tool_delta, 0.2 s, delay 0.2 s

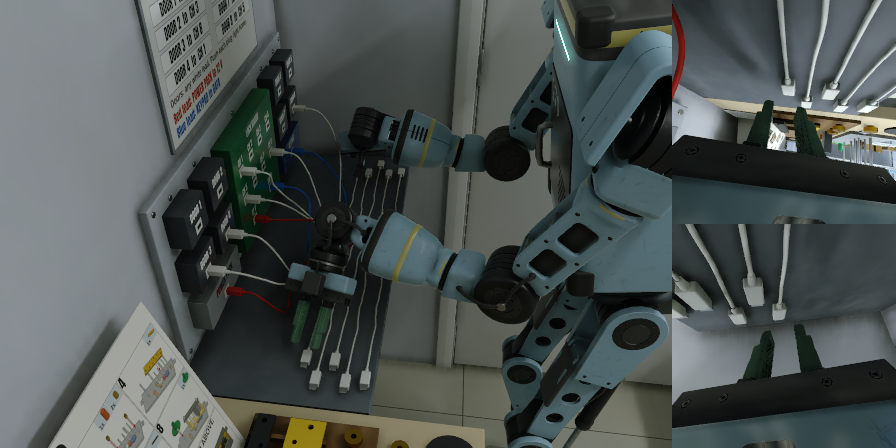R 23 785 1376, -6 71 71, -100 0 -8, 27. L -91 785 742, -30 71 -64, 90 0 -43, 27. Base. Camera 1630, -3 59 81, 100 5 0

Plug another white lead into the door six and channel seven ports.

R519500519 L519499517500500500500 B500500500
